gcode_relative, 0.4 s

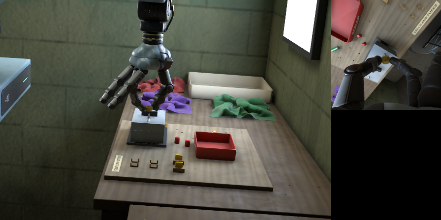R 501 270 936, 0 0 -100, -91 -42 -1, 18, tips 0 -22 175, 30 124 157, 0 19 177, -30 125 157. Camera 444 -1261 1326, 7 96 -26, 100 -5 7

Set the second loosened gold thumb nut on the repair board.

G91 G1 X-4.1 Y-30.4 Z13.7 A0.1 B-0.1 C-45.7 S3.5
